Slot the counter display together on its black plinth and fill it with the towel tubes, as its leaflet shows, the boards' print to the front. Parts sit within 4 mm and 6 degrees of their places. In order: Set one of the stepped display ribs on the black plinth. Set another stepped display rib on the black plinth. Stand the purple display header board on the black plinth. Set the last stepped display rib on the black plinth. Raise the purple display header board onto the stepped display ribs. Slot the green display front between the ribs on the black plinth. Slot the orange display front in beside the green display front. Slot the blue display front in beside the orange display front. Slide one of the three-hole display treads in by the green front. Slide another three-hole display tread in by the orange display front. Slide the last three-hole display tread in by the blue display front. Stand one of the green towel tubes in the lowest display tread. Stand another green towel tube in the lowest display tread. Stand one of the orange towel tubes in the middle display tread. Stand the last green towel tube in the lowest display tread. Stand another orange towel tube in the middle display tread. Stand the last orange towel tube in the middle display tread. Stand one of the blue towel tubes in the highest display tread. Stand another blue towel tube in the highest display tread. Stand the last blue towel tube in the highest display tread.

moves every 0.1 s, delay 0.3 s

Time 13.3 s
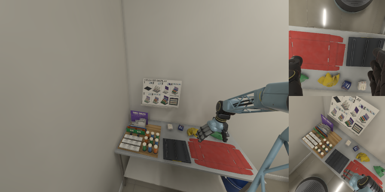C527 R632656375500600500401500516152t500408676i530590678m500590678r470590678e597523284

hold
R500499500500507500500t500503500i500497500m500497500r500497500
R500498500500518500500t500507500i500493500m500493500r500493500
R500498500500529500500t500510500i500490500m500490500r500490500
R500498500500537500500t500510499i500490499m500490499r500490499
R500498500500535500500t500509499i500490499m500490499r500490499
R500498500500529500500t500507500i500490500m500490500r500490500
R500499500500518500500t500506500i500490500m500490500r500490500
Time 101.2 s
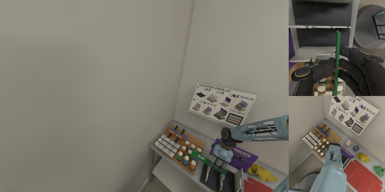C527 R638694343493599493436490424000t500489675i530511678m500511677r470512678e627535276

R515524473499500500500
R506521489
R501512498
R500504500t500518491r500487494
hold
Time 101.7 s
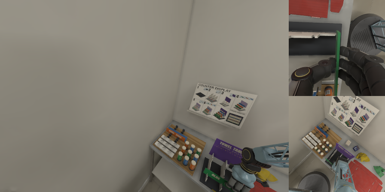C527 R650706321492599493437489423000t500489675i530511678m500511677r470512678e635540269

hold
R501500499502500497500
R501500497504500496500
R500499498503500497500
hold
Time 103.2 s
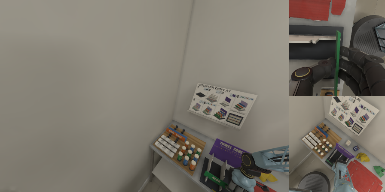C527 R651709320497600496436495423000t500489675i530511678m500511677r470511678e634539271

R500505500
R500505500
R500506500
R500506500
R500505500
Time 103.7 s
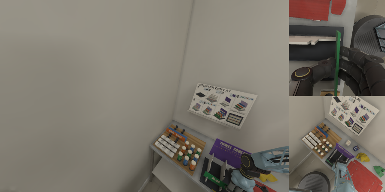C527 R651712320497600496436495423000t500489675i530511678m500511677r470511678e635541272

R500505500
R499505500
R499505500t500517492i500486494m500487494r500486494
R500506500
R501506500
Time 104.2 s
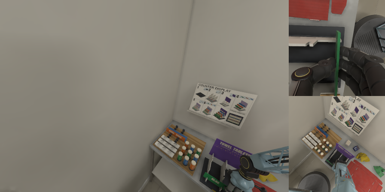C527 R651715320497600496436495423000t500489675i530511678m500511677r470511678e637542274

R500506500
R500505500
R500505500
R500505500
R500504500
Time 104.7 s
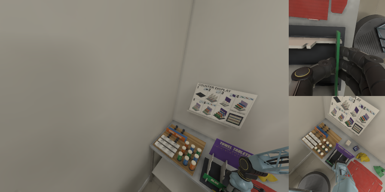C527 R651718320497600496436495423000t500489675i530511678m500511677r470511678e638544277

R500500500
hold
hold
hold
hold
hold
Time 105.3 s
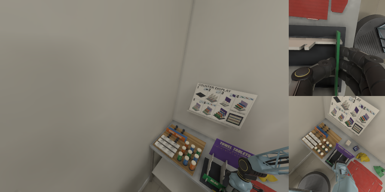C527 R651719320497600496436495423002t500487675i530512679m500512678r470513678e639545277

Rt500516493i500487494m500488495r500487494
Rt500508497i500494498m500494498r500494498
Rt500500499i500500501m500500501r500500501
Rt500499500i500501500m500501500r500501500
hold
Rt500499500i500501499m500501499r500501499
Ri500501500m500501500r500501500
Rt500497500i500503500m500503500r500503500
hold
R500498500m500501500r500501500
R499491499t500498500m500501500r500501500
R498482499i500501500
R496475502t500498500
R494472508t500497501i500502500m500502500r500502500
